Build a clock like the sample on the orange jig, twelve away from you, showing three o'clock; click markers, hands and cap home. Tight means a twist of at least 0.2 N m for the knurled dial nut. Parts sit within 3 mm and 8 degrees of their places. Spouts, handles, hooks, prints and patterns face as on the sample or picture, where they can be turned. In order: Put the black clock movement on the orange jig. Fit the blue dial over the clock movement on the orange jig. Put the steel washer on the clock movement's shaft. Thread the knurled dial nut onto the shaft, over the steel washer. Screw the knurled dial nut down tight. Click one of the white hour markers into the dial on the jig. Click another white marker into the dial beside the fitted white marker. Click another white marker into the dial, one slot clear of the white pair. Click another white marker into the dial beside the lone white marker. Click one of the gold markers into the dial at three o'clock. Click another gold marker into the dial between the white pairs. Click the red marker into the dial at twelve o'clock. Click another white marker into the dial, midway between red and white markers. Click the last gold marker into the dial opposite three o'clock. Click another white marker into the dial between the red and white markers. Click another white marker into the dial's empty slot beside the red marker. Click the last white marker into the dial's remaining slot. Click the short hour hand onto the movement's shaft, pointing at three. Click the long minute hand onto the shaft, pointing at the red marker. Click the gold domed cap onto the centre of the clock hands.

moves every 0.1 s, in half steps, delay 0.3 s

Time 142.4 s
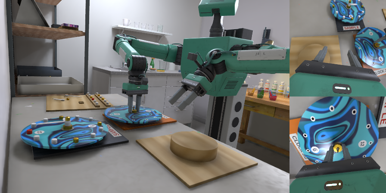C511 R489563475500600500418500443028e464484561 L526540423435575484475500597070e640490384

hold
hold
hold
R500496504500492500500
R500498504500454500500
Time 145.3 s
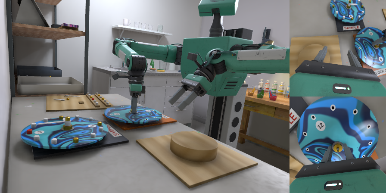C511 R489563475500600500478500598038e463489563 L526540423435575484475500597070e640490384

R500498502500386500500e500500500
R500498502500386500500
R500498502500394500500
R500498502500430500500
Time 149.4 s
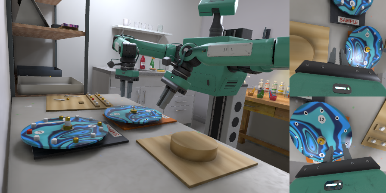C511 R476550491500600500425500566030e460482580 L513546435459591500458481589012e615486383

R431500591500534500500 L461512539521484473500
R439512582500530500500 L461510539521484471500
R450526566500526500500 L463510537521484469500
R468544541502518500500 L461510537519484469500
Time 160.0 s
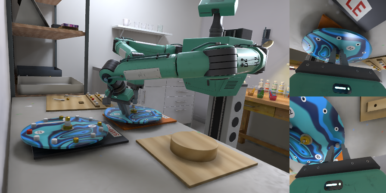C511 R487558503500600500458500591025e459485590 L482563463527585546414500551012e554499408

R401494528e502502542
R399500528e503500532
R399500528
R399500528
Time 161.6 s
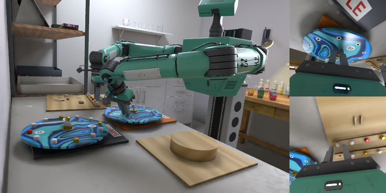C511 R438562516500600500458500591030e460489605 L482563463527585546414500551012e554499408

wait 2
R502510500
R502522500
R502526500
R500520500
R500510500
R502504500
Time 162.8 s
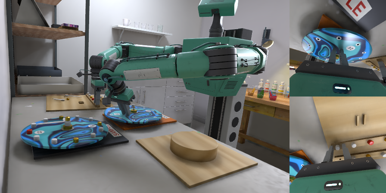C511 R438567516500600500458500591030e459492604 L482563463527585546414500551012e554499408

hold
R500492500e500494498
R500480500e500488498
R502460498e500480498
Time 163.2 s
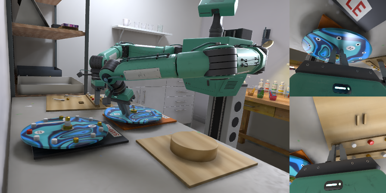C511 R438567516500600500458500591012e459492604 L482563463527585546414500551012e554499408

R506436498e502472504
R520424495e502466500
R544434490
R571452481
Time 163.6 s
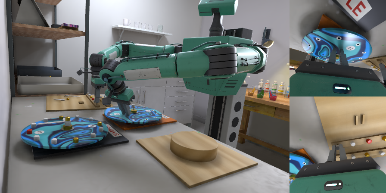C511 R438564516500600500458500591012e459489605 L482563463527585546414500551012e554499408

R593478476
R603494474
R607500472
R607500472
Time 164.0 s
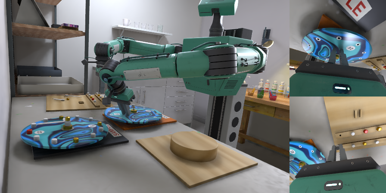C511 R446550514500600500458500591012e460483605 L482563463527585546414500551012e554499408

R605500472e498488454
R605500472e498488450
R607500472
R603504474
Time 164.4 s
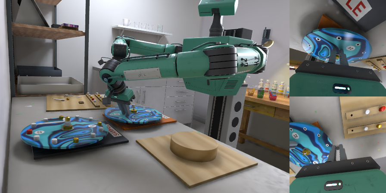C511 R468549508499600500458500591012e460482600 L482563463527585546414500551012e554499408

R593510476
R573522481
R546538488
R524542495
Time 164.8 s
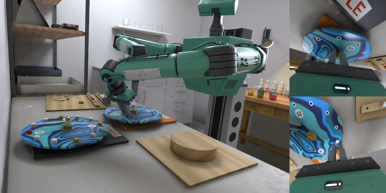C511 R490550502499600500458500591012e459480589 L482563463527585546414500551012e554499408

R510532500
R502518500
hold
hold
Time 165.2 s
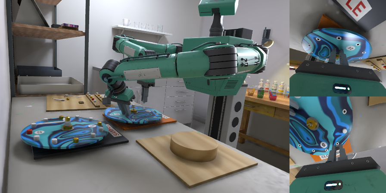C511 R501557499500600500458500591012e459484581 L482563463527585546414500551012e554499408

hold
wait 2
R498500500
hold
hold
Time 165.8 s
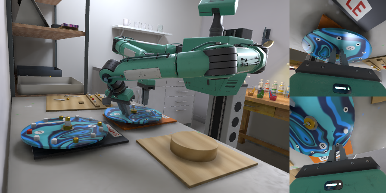C511 R501559499500600500458500591012e459485580 L482563463527585546414500551012e554499408

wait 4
R502504502
R502510502
R500514500
R500514500
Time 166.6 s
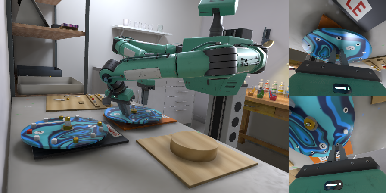C511 R501559499500600500458500591012e459485581 L482563463527585546414500551012e554499408

R500512500
R502510500
hold
hold
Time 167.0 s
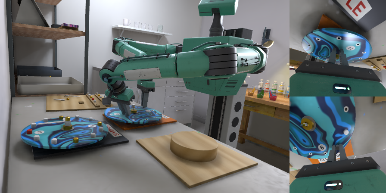C511 R501562499500600500458500591012e459487580 L482563463527585546414500551012e554499408

R500508502
R500512502
R500514502e502502494
R500518502
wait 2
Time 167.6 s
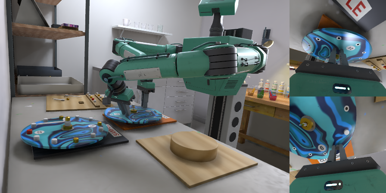C511 R501563499500600499458501591012e459487580 L482563463527585546414500551012e554499408

R500512502
R500506502
R500500502
R500496502
R500494502
hold
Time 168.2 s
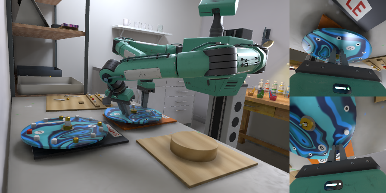C511 R501563499500600499458501591012e459486580 L482563463527585546414500551012e554499408

hold
hold
hold
hold
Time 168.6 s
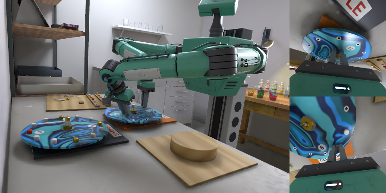C511 R501562499500600500458500591012e459486580 L482563463527584546414500551012e554499408

hold
R500494500
R500492500
R500496500
R500506500
R500510500
R502510502
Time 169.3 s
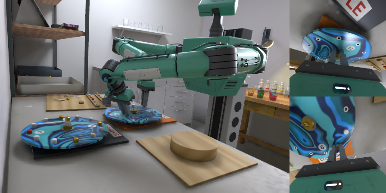C511 R501561499500600500458500591012e459486580 L482563463527585546414500551012e554499408

hold
hold
hold
R500508500
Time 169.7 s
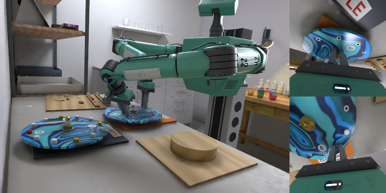C511 R501563499500600500458500591012e459487580 L482563463527585546414500551012e554499408

R500516500
R500522502
R500526502
R500528502
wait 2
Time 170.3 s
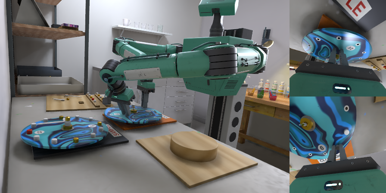C511 R501563499500600499458501591012e459487580 L482563463527585546414500551012e554499408

R500518502
R500508502
R500502502
R500494502
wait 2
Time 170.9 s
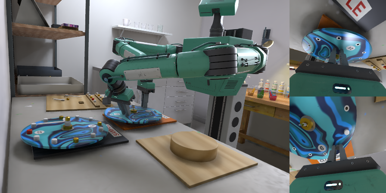C511 R501563499500600499458500591012e459487580 L482563463527585546414500551012e554499408

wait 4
R500498502
R500502502502500500513
hold
hold
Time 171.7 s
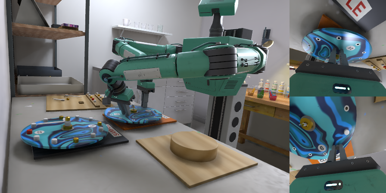C511 R501563499500600499458501591012e459487580 L482563463527584546414500551012e554499408

hold
R502498500
R502488500
R500474500
R492452504
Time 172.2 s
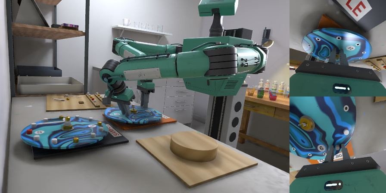C511 R501563500500600500458500591025e459487580 L482563463527585546414500551012e554499408

R480438513500500500505
R457446530
R434466543e499484574
R416484553e501492584
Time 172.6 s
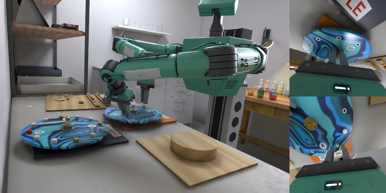C511 R500556500500600500458500591025e459484581 L482563463527585546414500551012e554499408

R412494555e503500586
R410500557500500500500e507508582
R408502558e509508580
R408500558
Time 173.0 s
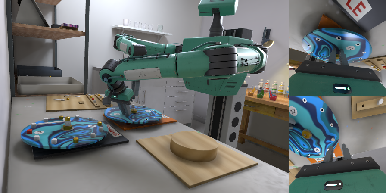C511 R486549509500600500458500591030e459480595 L482563463527585546414500551012e554499408

R410498555
R410500555
R412502553
R424516547500500502500
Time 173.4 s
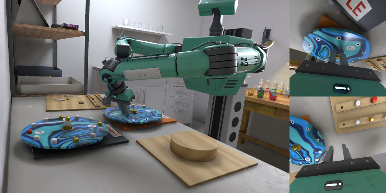C511 R466549521501600500458500591030e461481612 L482563463527585546414500551012e554499408

R441530536
R465544523e502516510
R484550511e500514502
R496542502
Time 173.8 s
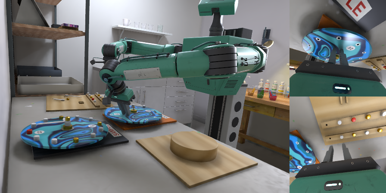C511 R449552532500600500458500591030e464484622 L482563463527585546414500551012e554499408

R500526498
R502510498
hold
hold
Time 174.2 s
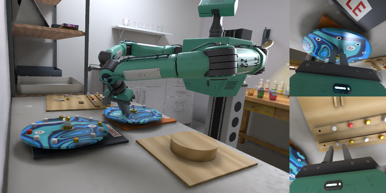C511 R445561534500600500458500591030e464487624 L482563463527585546414500551012e554499408

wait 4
R500510500
R500522500
R500526500
R500522500
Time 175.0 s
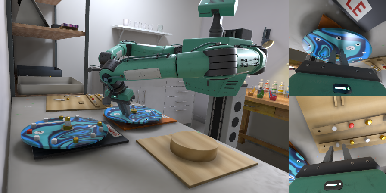C511 R445562534500600500458500591030e464488623 L482563463527585546414500551012e554499408

R502514500
hold
hold
R500498500500500500470
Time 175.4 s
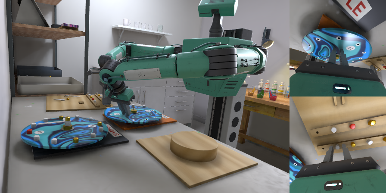C511 R445567534500600500458500591030e464490623 L482563463527585546414500551012e554499408

hold
hold
hold
R502498500
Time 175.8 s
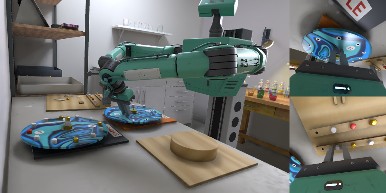C511 R445567534500600500458500591017e464490623 L482563463527585546414500551012e554499408

R502486500
R502470498
R502446498
R508428494
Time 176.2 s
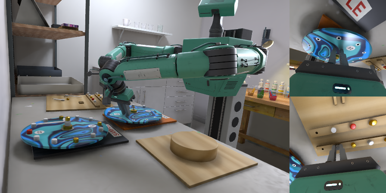C511 R445567534500600500458500591012e464490623 L482563463527585546414500551012e554499408

R529428477
R550444458e491472466
R570468441e486478450
R582488433e484486439
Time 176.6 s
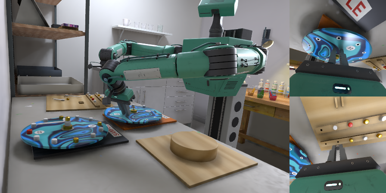C511 R446555533500600500458500591012e464487624 L482563463527585546414500551012e554499408

R587500431e483496433
R587500429e485494423
R587500429e487496420
R585500429e491496412
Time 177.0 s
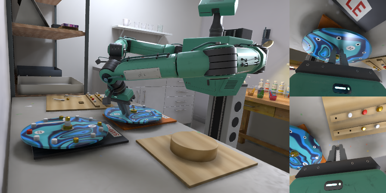C511 R461549521500600500458500591012e462482615 L482563463527585546414500551012e554499408

R587500429e494498406
R587500429e498498406
R585498429e502498406
R585498429e508496402
